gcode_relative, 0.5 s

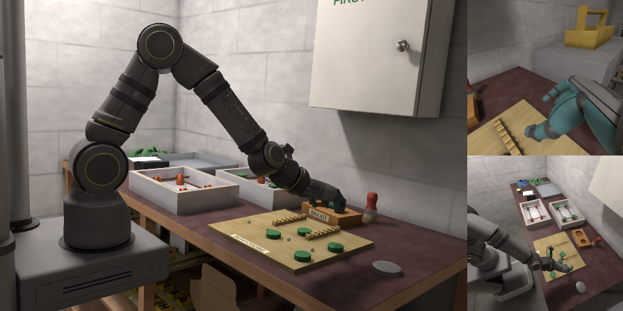R 530 -215 936, 67 30 -68, 40 -92 -1, 33, tips 13 8 105, 13 70 105, 6 37 62. Camera -231 -779 1199, 63 76 -17, 78 -63 6

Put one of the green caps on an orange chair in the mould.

G91 G1 X-13.2 Y-23.6 Z-42.0 A0.2 B-0.9 C0.1 S33.1
